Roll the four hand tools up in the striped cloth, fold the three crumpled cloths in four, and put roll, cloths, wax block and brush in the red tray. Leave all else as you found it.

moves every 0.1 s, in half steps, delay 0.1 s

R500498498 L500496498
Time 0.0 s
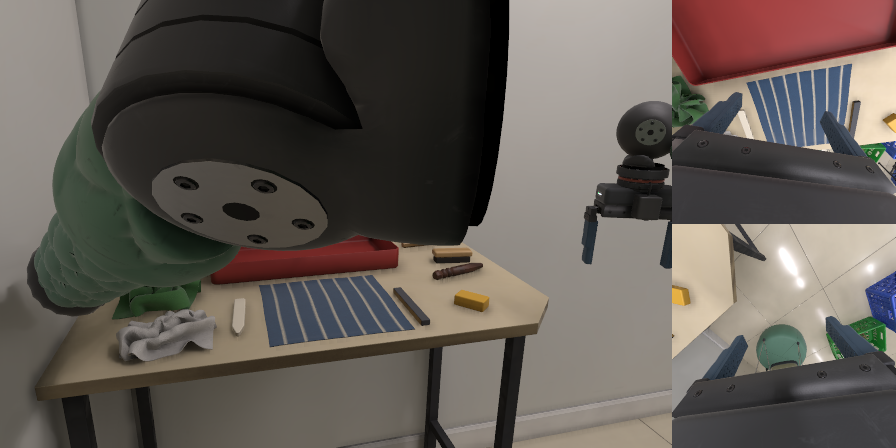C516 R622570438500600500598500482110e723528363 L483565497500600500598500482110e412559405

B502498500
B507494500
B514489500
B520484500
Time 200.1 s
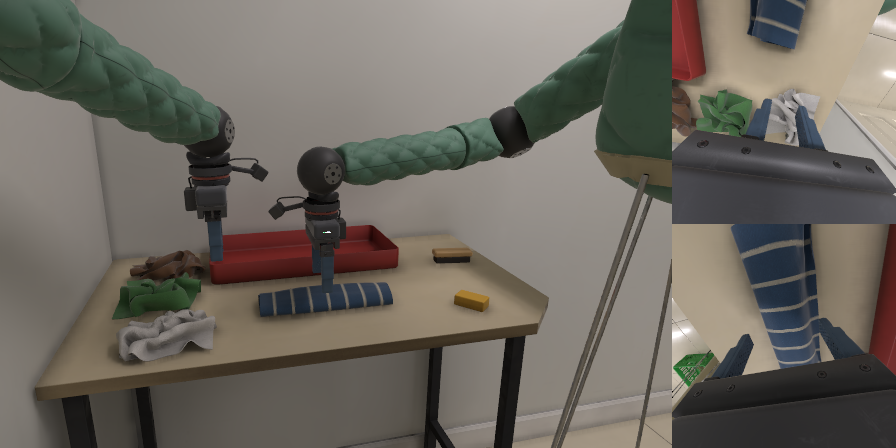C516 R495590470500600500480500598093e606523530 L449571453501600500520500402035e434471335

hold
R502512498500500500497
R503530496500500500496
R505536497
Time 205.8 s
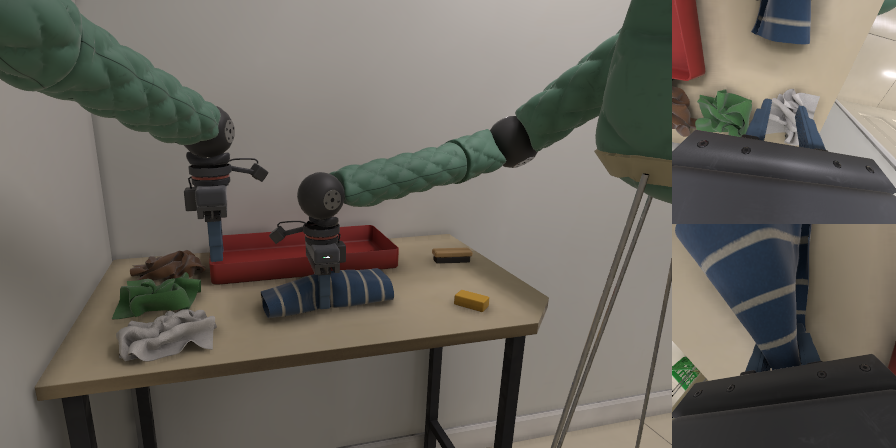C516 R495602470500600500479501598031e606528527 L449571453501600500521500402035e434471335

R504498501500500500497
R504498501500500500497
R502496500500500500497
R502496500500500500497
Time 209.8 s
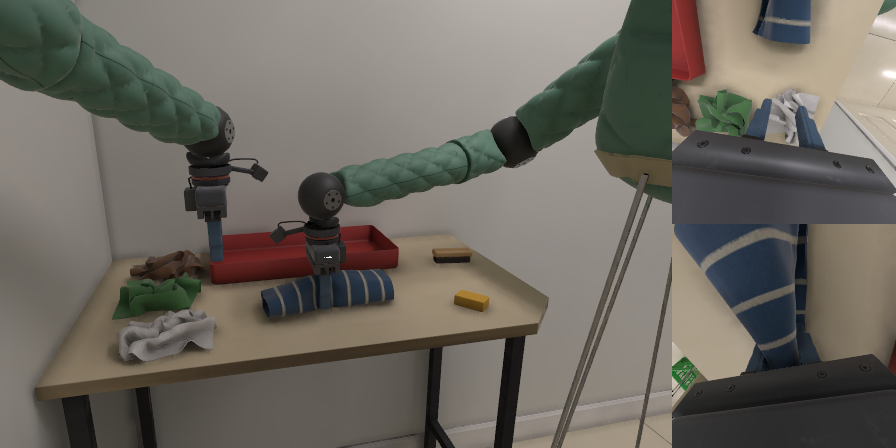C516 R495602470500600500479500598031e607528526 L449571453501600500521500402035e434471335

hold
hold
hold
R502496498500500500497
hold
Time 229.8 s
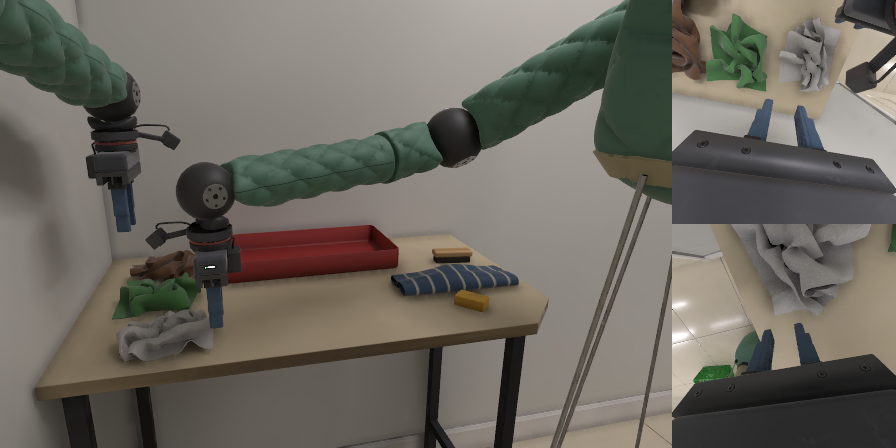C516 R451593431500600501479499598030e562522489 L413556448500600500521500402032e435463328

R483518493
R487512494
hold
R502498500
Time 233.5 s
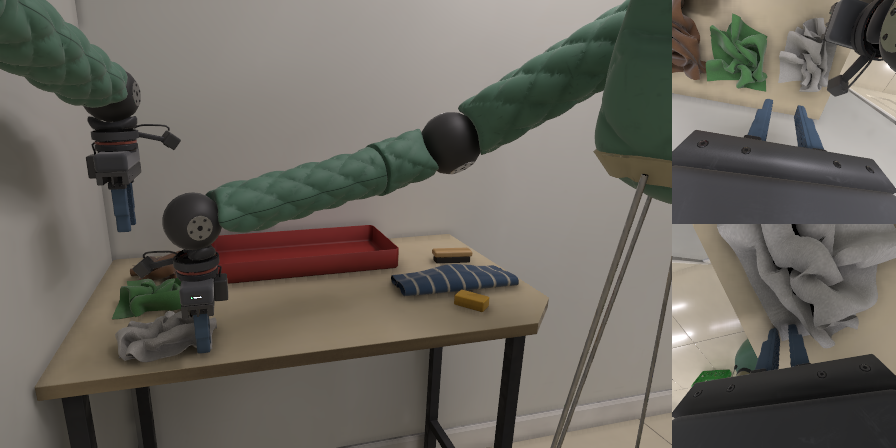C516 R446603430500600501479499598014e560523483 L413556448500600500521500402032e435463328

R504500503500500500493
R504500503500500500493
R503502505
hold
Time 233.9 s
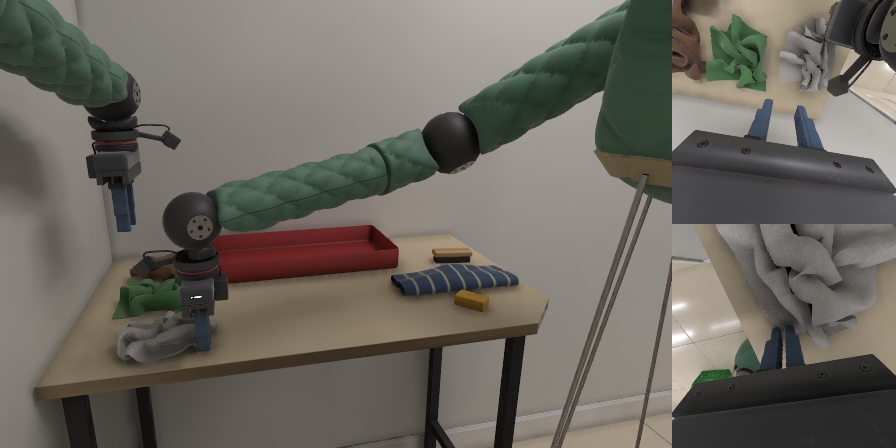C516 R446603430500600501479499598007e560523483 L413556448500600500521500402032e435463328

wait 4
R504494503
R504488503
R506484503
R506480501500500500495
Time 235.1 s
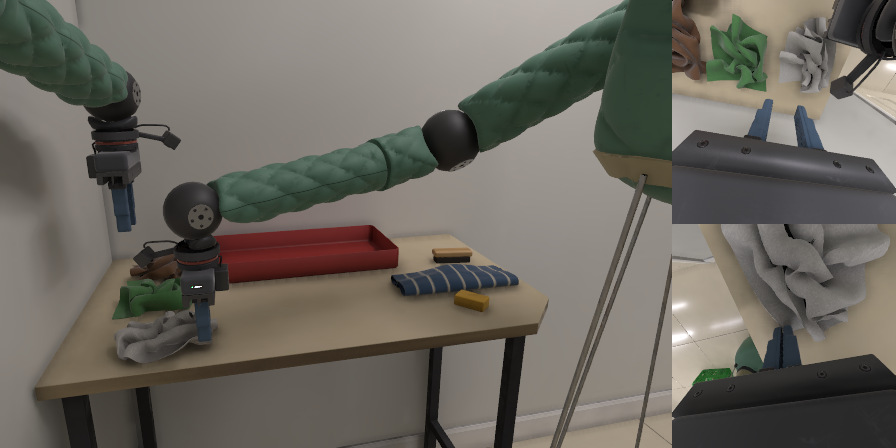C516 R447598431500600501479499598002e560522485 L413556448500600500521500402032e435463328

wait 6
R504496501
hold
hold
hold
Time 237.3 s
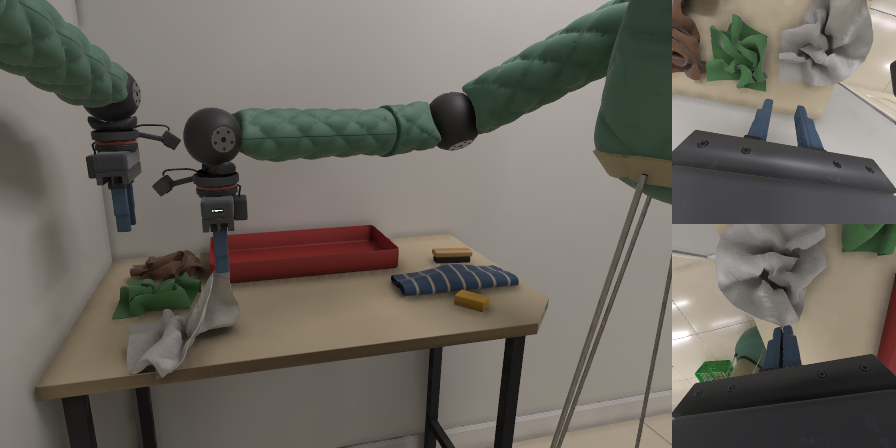C516 R456569440500600501479499598002e566513503 L413556448500600500521500402032e435463328

R531444522e507478528
R533448522
R533446522
R532446524 L504496499
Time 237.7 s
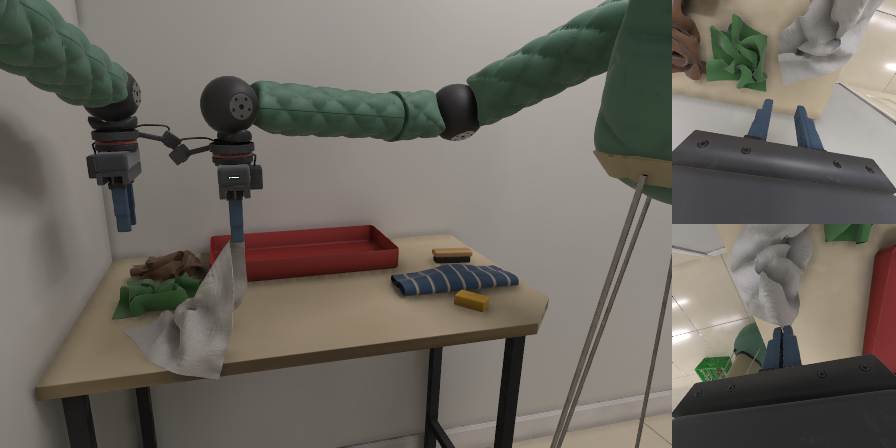C516 R462557445499600501479499598002e570509511 L413556448500600500521500402032e435463328

R535454522 L512496500
R538464523 L522496502
R542478524 L534496504e497498516
R548492527 L544496504e497498516
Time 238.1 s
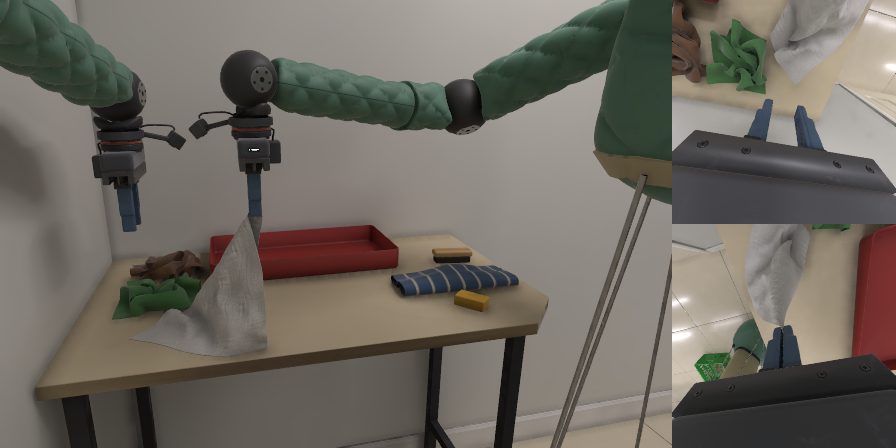C516 R470550450499600501479499598002e576508518 L417556448500600500521500402032e434463328

R552504528 L548496505
R554512528 L546498506
R554516526 L546496506
R552516526 L546496504
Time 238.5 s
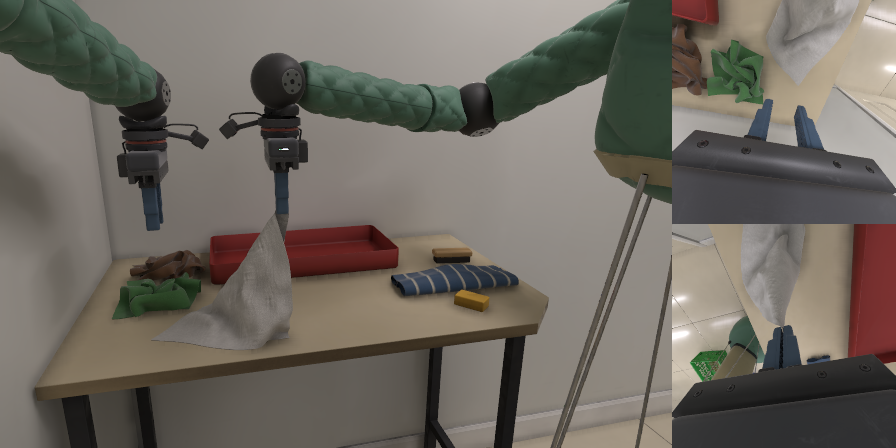C516 R481552457500600501479499598002e586511526 L427556450500600500521500402032e434463328

R550516525e538506523 L544498504
R552520526 L546498506
R551526523 L546496506
R549534521 L548496507
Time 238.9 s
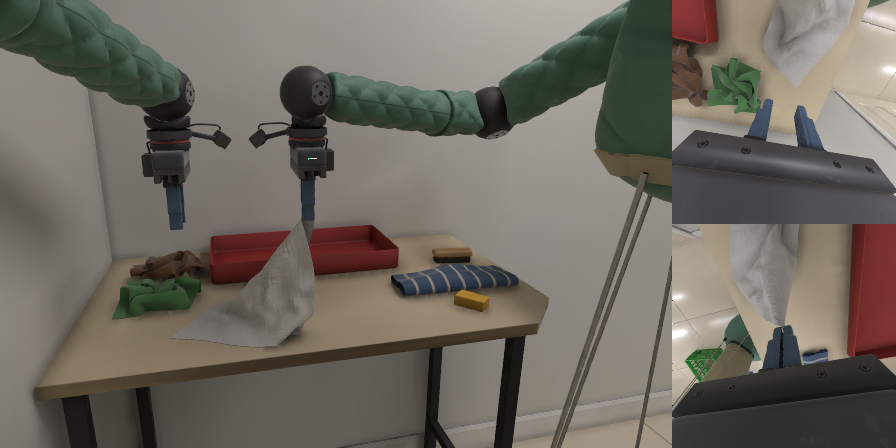C516 R492558462500600501479499598002e597513531 L436556451500600500521500402032e434464330

R545538518 L546496506
R543542518 L544496504
R544542516498500500500 L536496502
R546542516 L526498503
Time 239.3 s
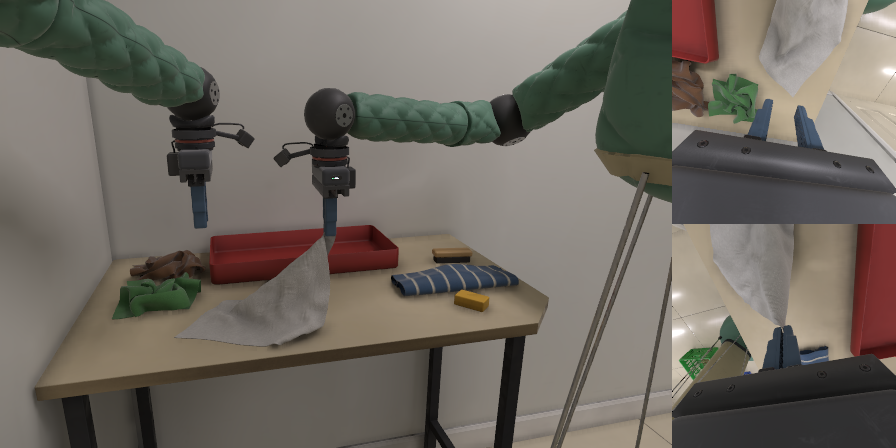C516 R501567466500600501479499598002e607517534 L445556452500600500521500402032e434465331

R546542516 L516498501
R544542516
R540538515
R534530512
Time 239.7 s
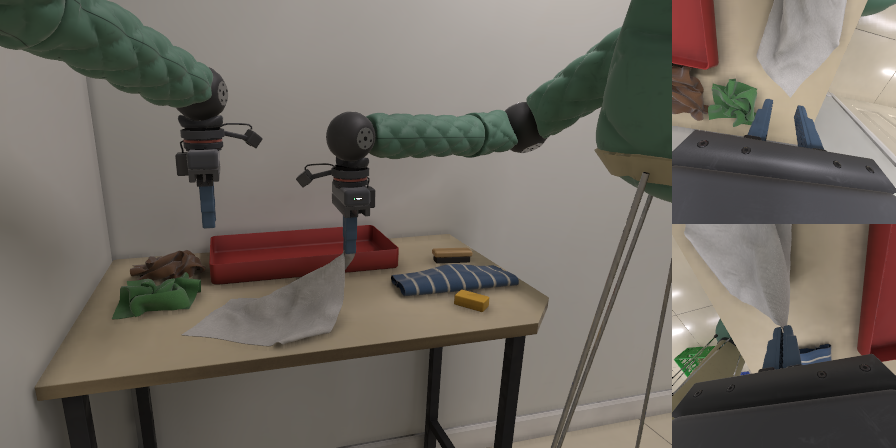C516 R510577470500600500479500598002e618521536 L447556452500600500521500402032e434465331

R525520509
R515512505498500500500e506500503
hold
hold
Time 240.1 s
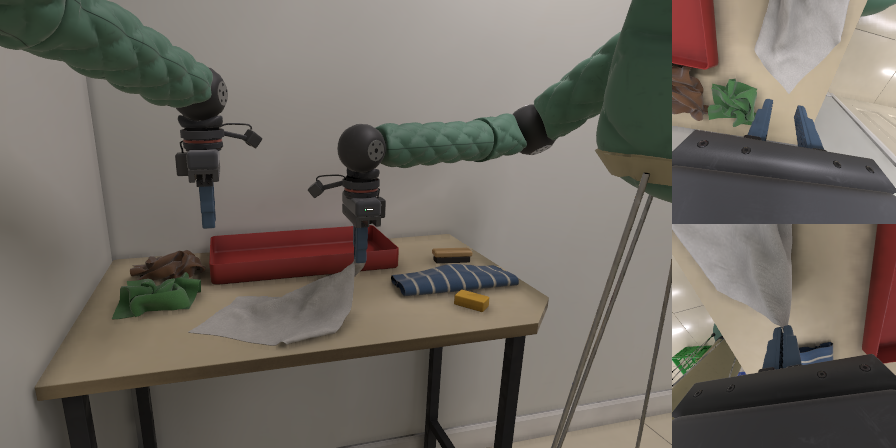C516 R513580472500600499479501598002e621522538 L447556452500600500521500402032e434465331

hold
hold
R508502512500496500500 L513500496500498500500
R510506522500492500500 L523504494500494500500
R512510535500490500500 L534510490500492500500e499502508
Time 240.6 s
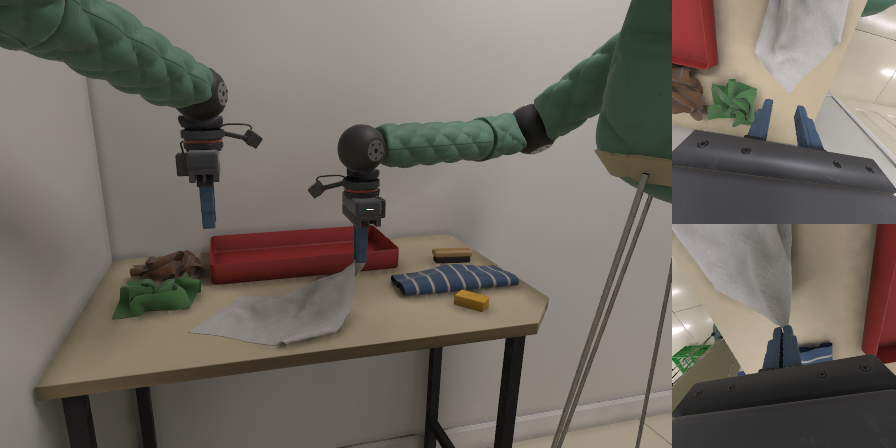C516 R514581473500600500477501597002e623521539 L448556452500600500522500402032e434465331

R515514543500486500500 L541514487500492500500e499506506
R516516548500486502500 L543516485500492500500e501514506
R515516550502486502500 L548518484500490500500e501516506
R510512548502484500500 L545516486500490500500
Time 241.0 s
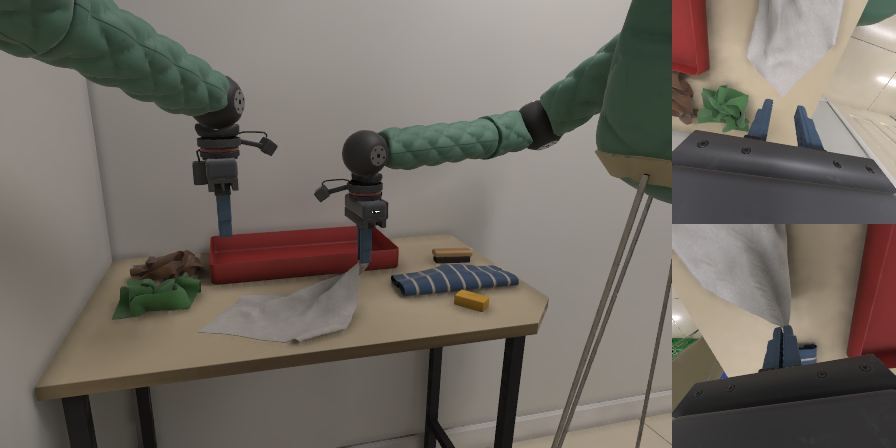C516 R517585483500600499468501595002e629518542 L456560449500600500528500404032e435467330

R506510546500484500500 L545516486500490500500
R500506545500484500500 L545516486500490500500
R498504546500482500500 L546518484500490500500
R496502546500482500500 L546516484500490500500
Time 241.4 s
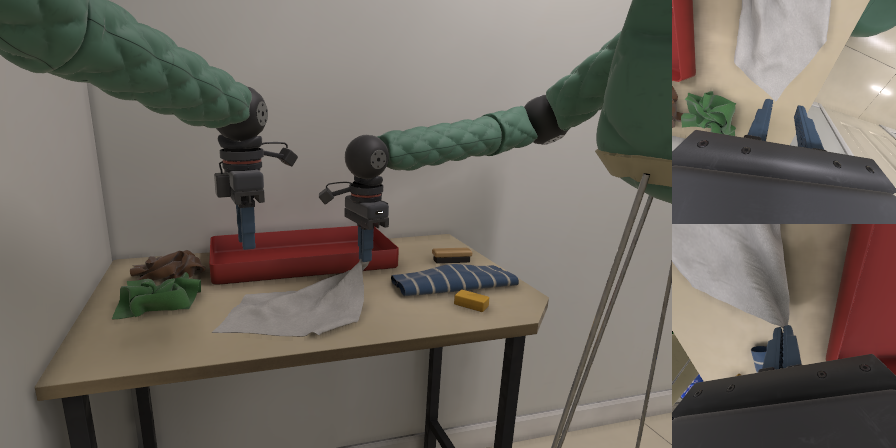C516 R517587493500600500456500590002e632515545 L466565446500600500536500407032e435470330

R496504544500482500500 L545516486500490500500
R498502542500484500500 L545516486500492500500
R496502542502484500500 L543516485500492500500
R498502534502486502500 L535512488500492500500
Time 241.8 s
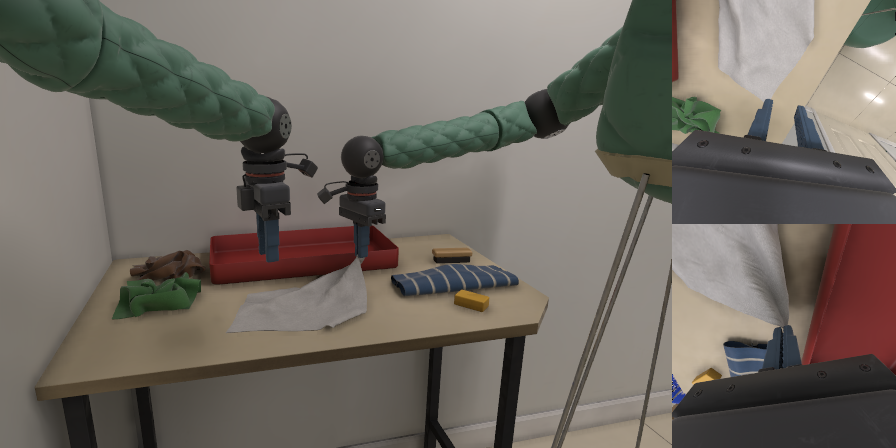C516 R516589503501600500445501583002e633512547 L475569443500600500542500409032e436473330

R500500524500490502500 L526508490500494500500
R502498513 L515502497
hold
hold
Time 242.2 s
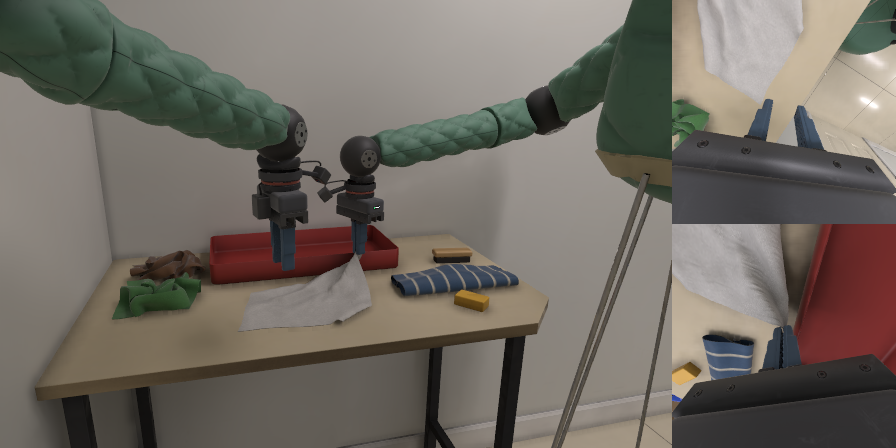C516 R515589508500600500440500580002e633511548 L480571441500600500545500411032e436474330

hold
R499486492 L496496497501500496500
R499472484500502500500 L491494494501500492500e499488496
R496456475500504500500 L483492491502500490500e500488488
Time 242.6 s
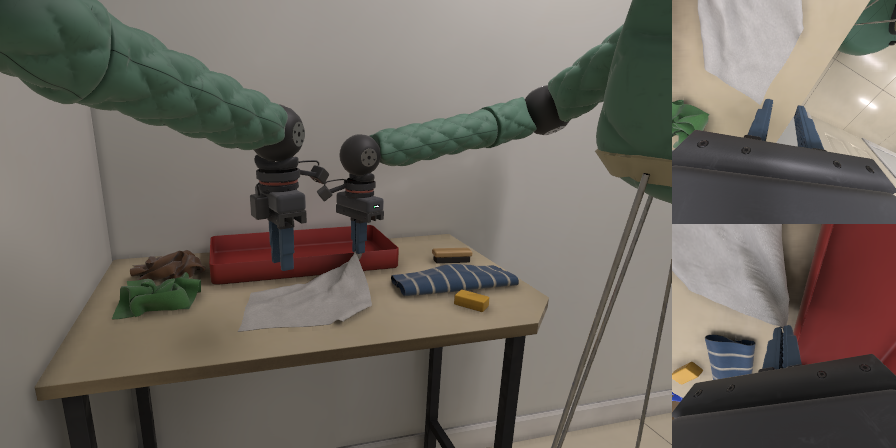C516 R514586506500600500440500580002e633511548 L478571441503600501545499411032e436473329

R494444468500504500500e473484501 L477490492502500486500
R492438464500504500500e469480503 L477490492503500484500
R492440466500504500500 L475490489505500485500
R494442466500504500500 L477490492505500485500
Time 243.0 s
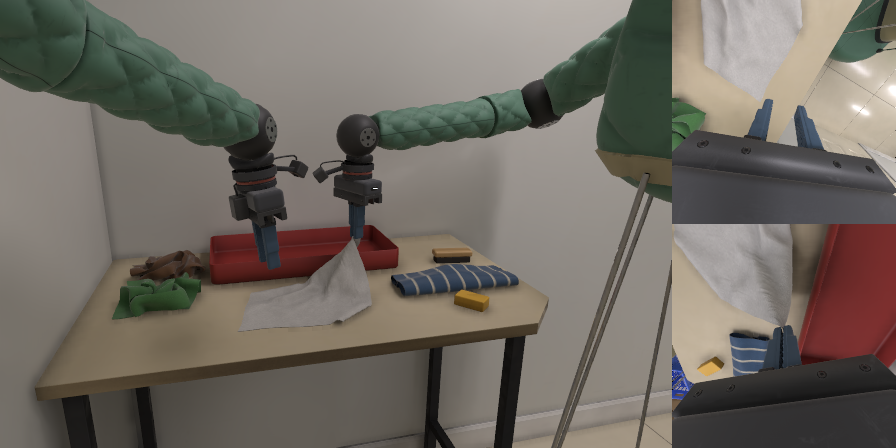C516 R513575499500600500443500582002e629507549 L473569439514599503545496411032e437471322

R494440466500504500500 L477488492503500484500
R494442466500504500500 L477488492503500484500
R494444464498504500500 L477490490503500484500
R495446460498504500500 L475490489503500484500
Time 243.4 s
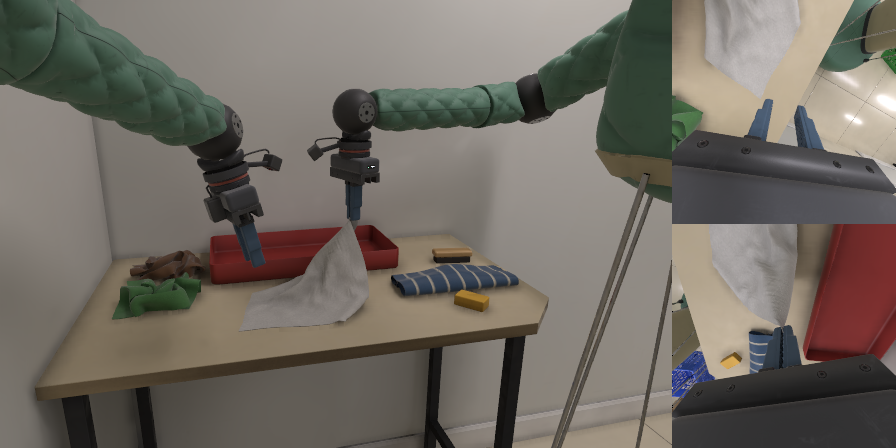C516 R511562491500600500446500584002e624504549 L467567437526596505544493411032e438469316

R496448457500504500500 L475488491503500484500
R499450449500504500500 L475488491505500485500
R502456445500504500500 L477490492505500485500
R502456443500504500500 L481490493502500488500
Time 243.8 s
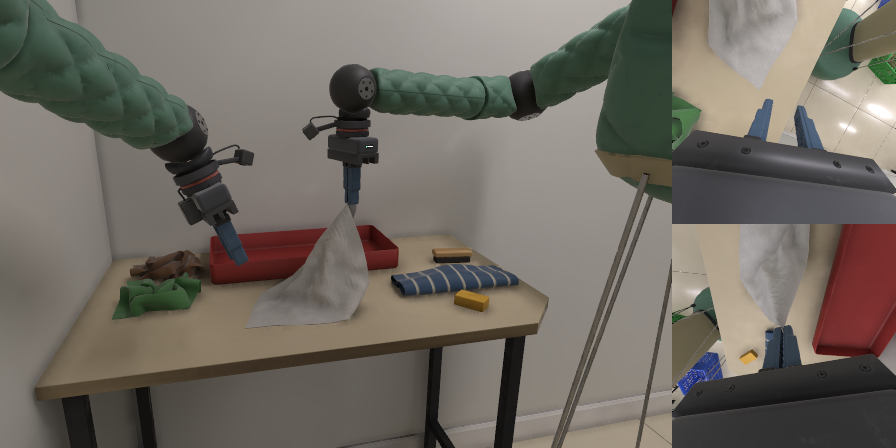C516 R510552480500600500449500586002e617502547 L461566435538592508543490410032e439469312

R500458445500504500500 L489492494501500492500
R500458443500504500500e456490486 L496494497
R502458445500506500500
R502456443 L504498501500500500500
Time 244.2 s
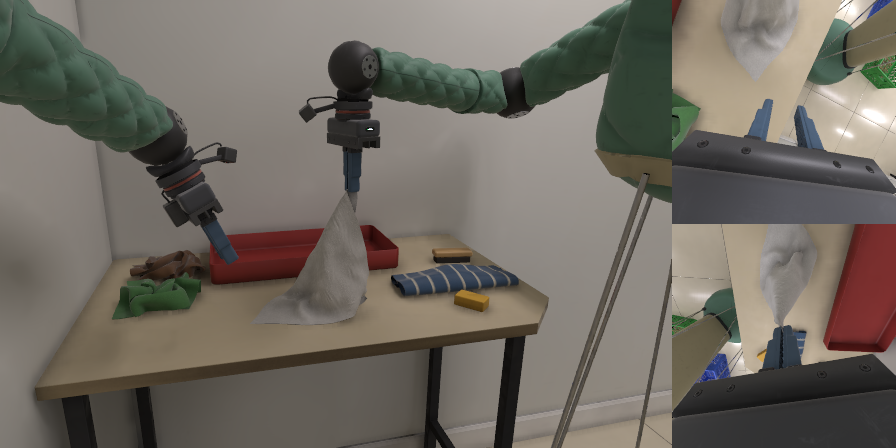C516 R509544470500600500451500587002e611501545 L459565434541591509543489410032e439468311

R501460447500504500500
R500464455500504500500
R501474470
R503484482
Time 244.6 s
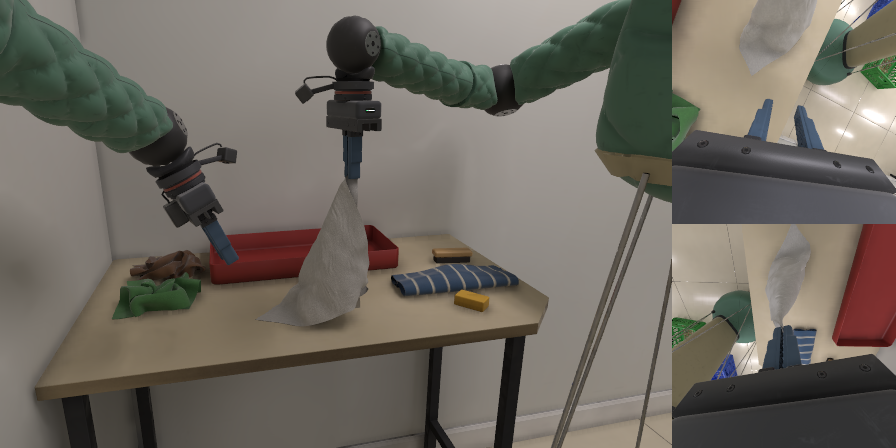C516 R509536458500600500454500589002e602499542 L459565434542590509543489410032e439469312

hold
hold
hold
L502496498
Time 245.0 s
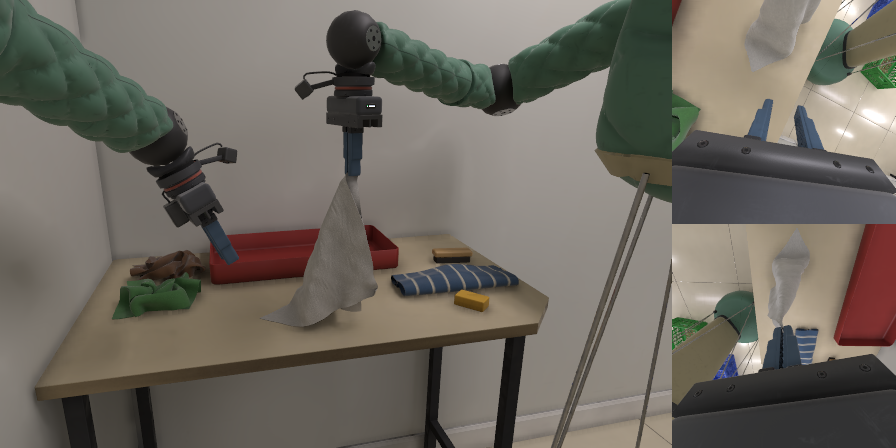C516 R509535458500600500454500589002e602499541 L459565435542591509543489410032e439469312

R502498498500502500500
hold
R504498501500500500500
hold
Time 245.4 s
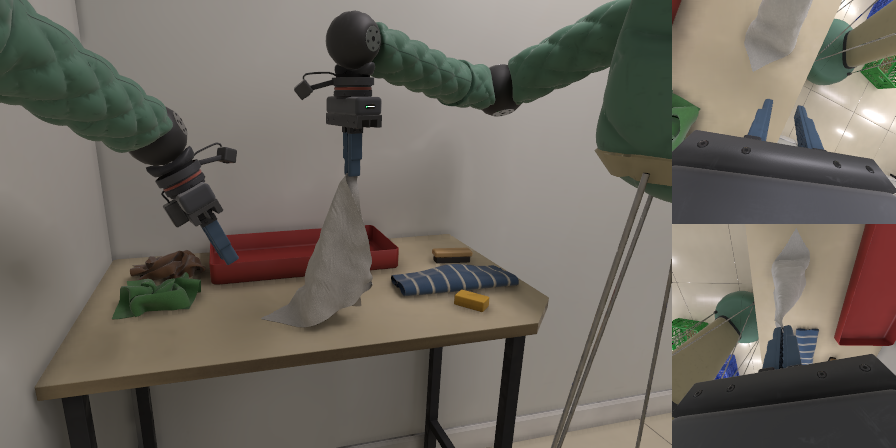C516 R509535458500600500455500589002e601499541 L459565434542591509543489410032e439468311

hold
R502496498
hold
hold
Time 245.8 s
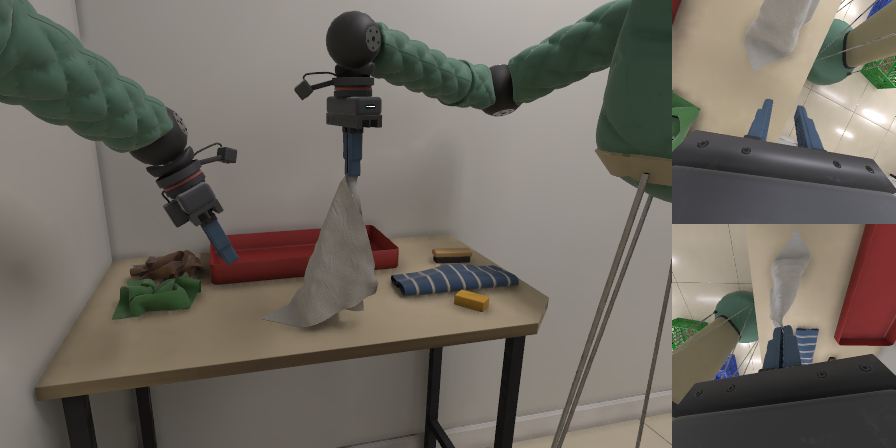C516 R509535458500600500455500589002e601499541 L459565434542591509543489410032e439468311

hold
hold
hold
hold
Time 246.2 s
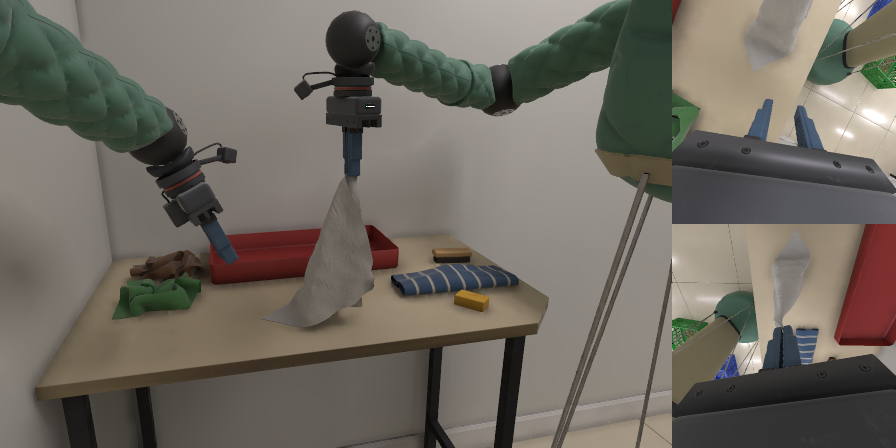C516 R509535458500600500455500589002e601499541 L459565434542591509543489410032e439468311

hold
hold
hold
hold
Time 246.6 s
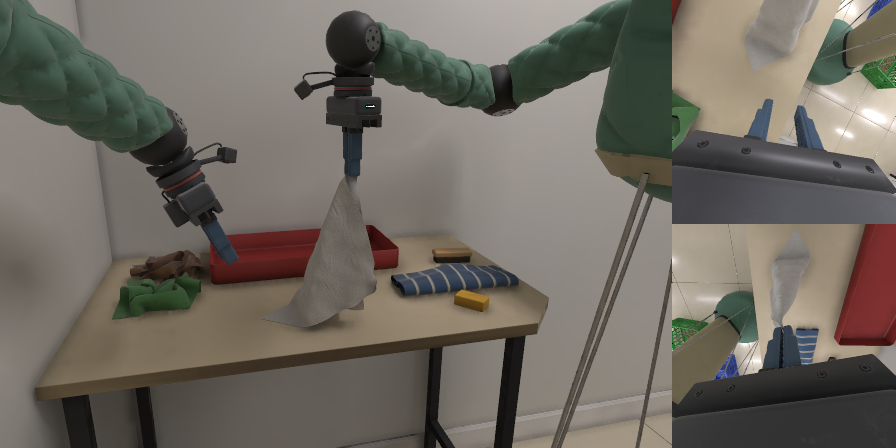C516 R509535458500600500455500589002e601499541 L459565434542591509543489410032e439468311

hold
hold
hold
R501502508500498500500
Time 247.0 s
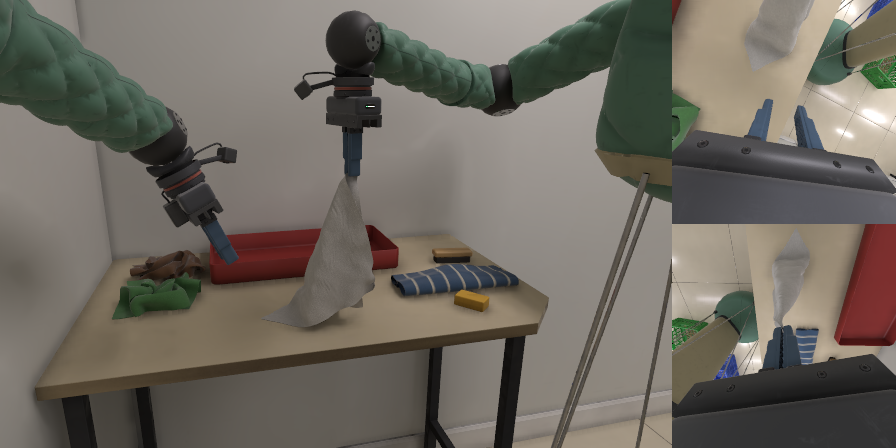C516 R509535458500600500455500589002e601499541 L459565434542591509543489410032e439468311

R497510518500496500500
R491516527500494500500
R488520532500492500500
R487522536500492502500
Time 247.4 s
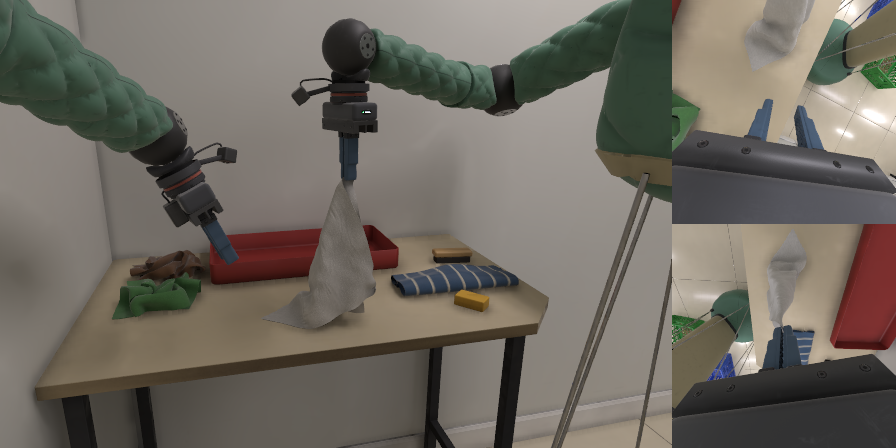C516 R507538462501600500451500587002e603499542 L459565434542591509543489410032e439468311

R487522536500492502500 L504498501
R487522536500492500500 L516500499497494504500
R485524536502492500500 L531502499495488507500
R485526536502492500500 L547506498492482509500
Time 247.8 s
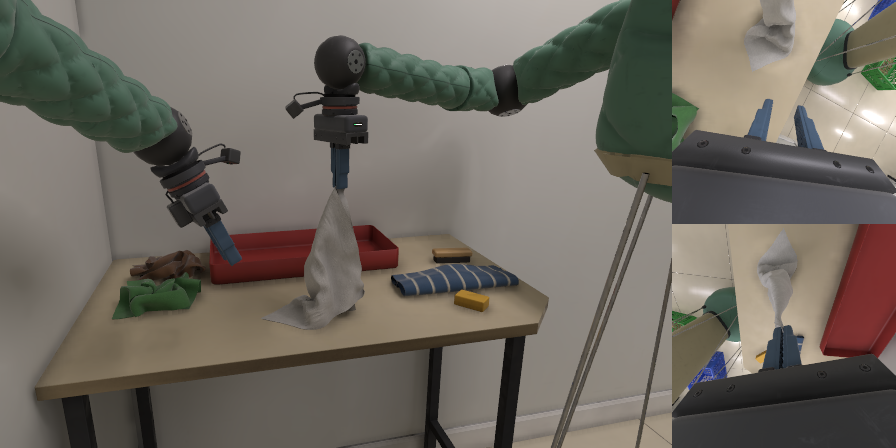C516 R503545472500600500446500584002e606500543 L462566434539592509547489413032e439469311

R486530534500490500500 L559510498490476512500
R486534532500490502500 L563512499489474514500e493506525
R486538534500488502500 L565512500489474514500
R486540534500488500500 L563512499490474512500
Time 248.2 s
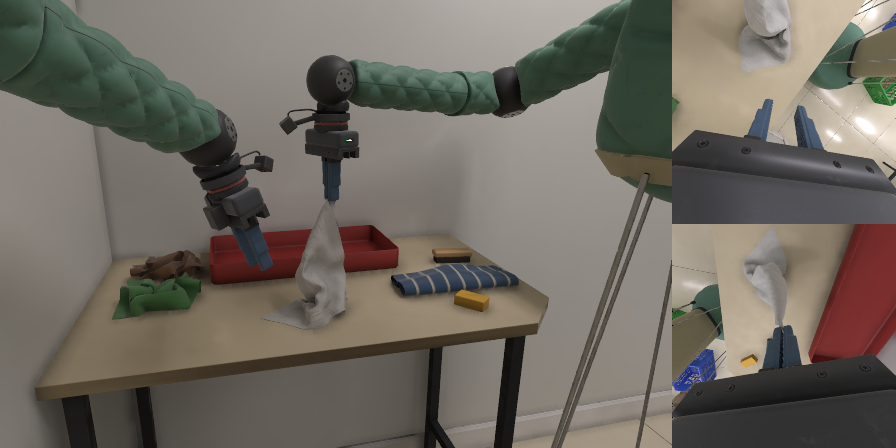C516 R499553479500600500439500579002e608501544 L474569434528596508564488424032e439469314

R484540532500488500500 L563512497490474512500
R484538532502488502500 L563512497490474512500
R484538532502488502500 L561512499490474512500
R484540532500488500500e489504494 L561512501490472512500
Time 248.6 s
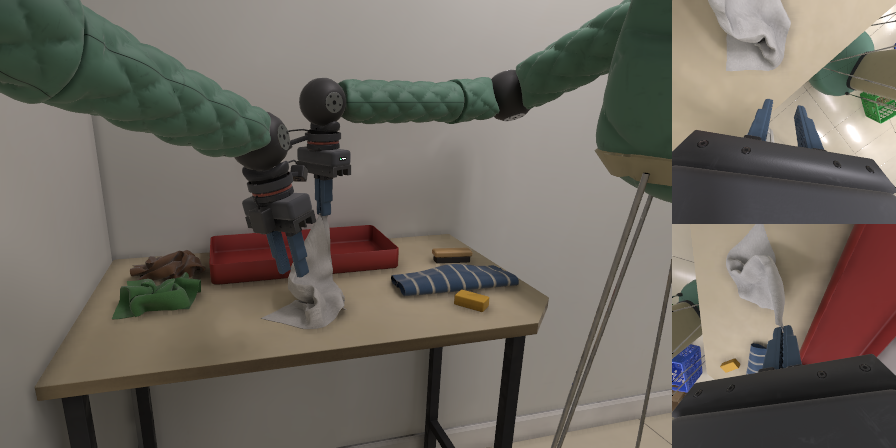C516 R495563487500600500432500573002e608503543 L488572434517598505579489440032e438474321

R484538532500490500500 L554512506492470511500
R486538530500490500500 L551514509494468509500e495524550
R489538526500490502500 L545514512494466509500
R492536523500492502500 L544514514496466509500
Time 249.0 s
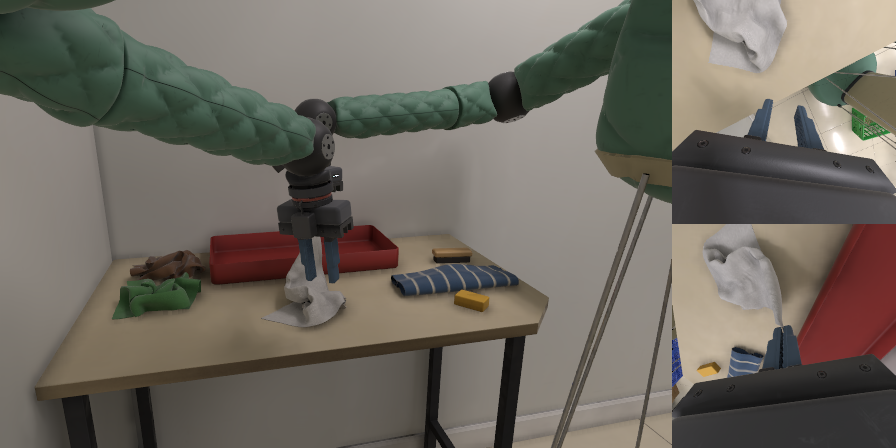C516 R491571492501600500427501568002e607503542 L497575436510599503590492458032e437478328

R493536519500494500500 L544514514496466509500
R493536515502494500500 L543512512497466508500
R493536515502494500500 L541512511497468508500
R493536517500494500500 L537512511497474506500
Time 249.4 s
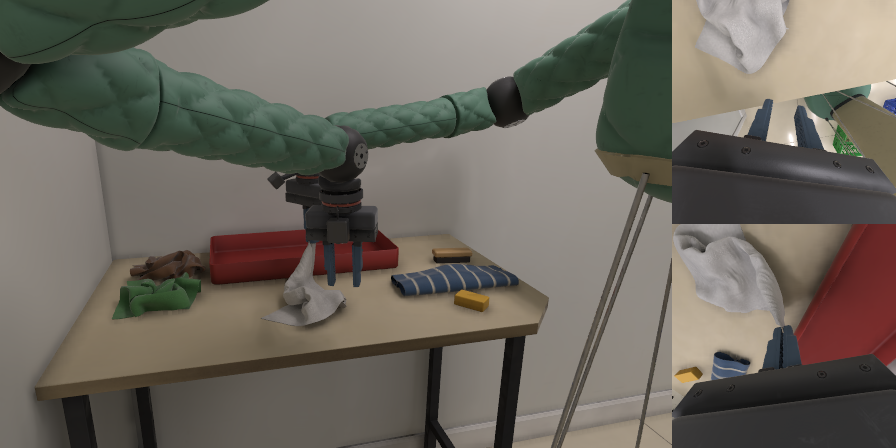C516 R489581497501600500423501564002e606507540 L507579439502600501599498486032e438487340

R493534517500494502500 L525508509497482504500
R496528513 L516502503
R499518508500498500500 L506498499500498502500
R501508504500498500500
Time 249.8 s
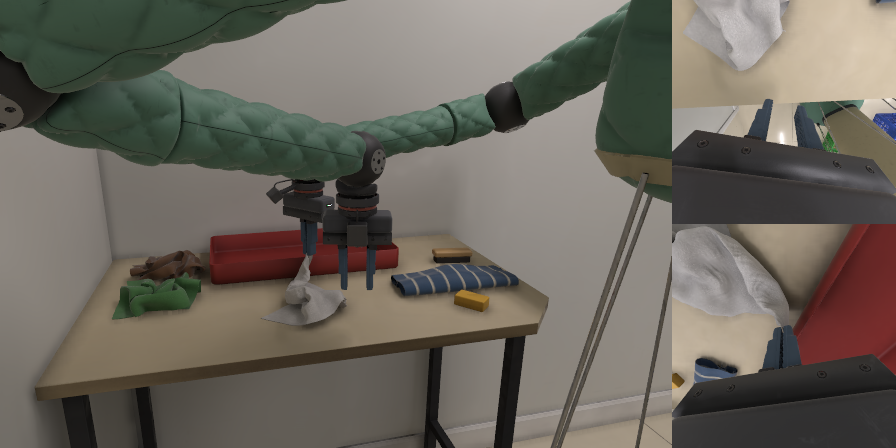C516 R487588500500600500421501562002e606509539 L510581440500600500600500495032e438491344

hold
hold
hold
R497482491500506500500 L498496498504498501500
R495464485500514502500 L493494495508496501500
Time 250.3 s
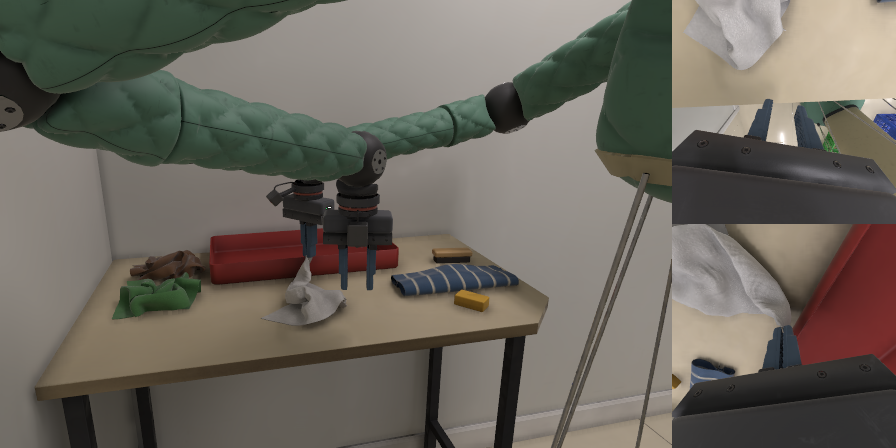C516 R487588500500600500422500562002e605509539 L510581440500600501600500495032e438490343

R490446474498522502500e480490496 L488494490512496500500
R488436467496530501500e478486496 L486494487516494501500
R486430465496532501500e477490492 L484492485518494501500
R486428467497532504500 L482492485520494502500
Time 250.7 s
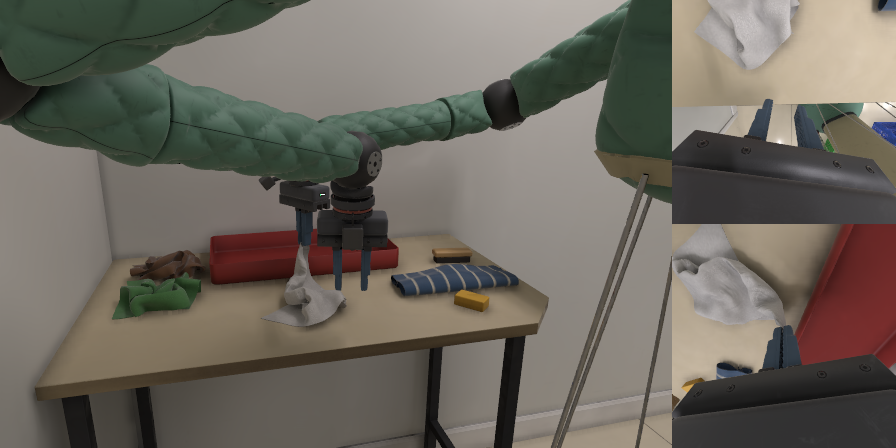C516 R484576494499600498435501576002e603506539 L507580438499599511600501499032e439488332

R486430467497530504500 L482492487518494501500
R486430467496530501500 L484492487518494503500
R486430467496532501500 L484492487518492503500
R486430467497532504500 L482492487518492501500
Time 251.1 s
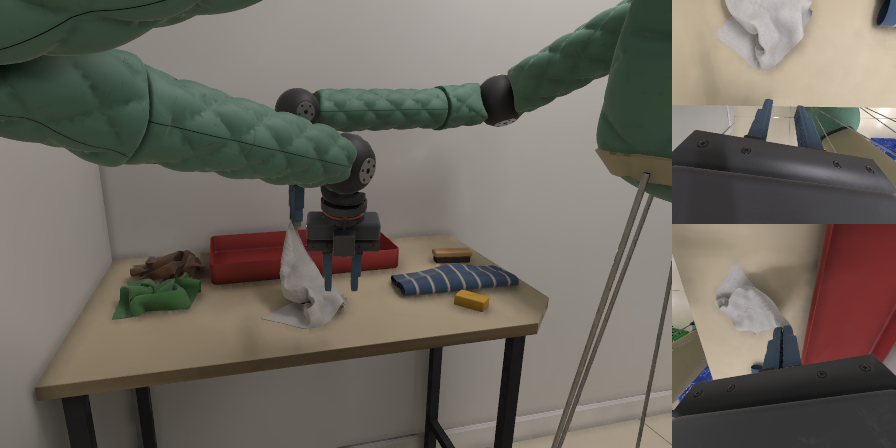C516 R480561487496600496455502589002e599505537 L503578435497597525600502504032e441486320

R489436470496532501500 L482492485518494501500
R491442472496532501500e474492489 L484492485518494501500
R494450479496534501500e477494490 L484492487518494501500
R497454483494534501500e481498491 L482492487518494501500
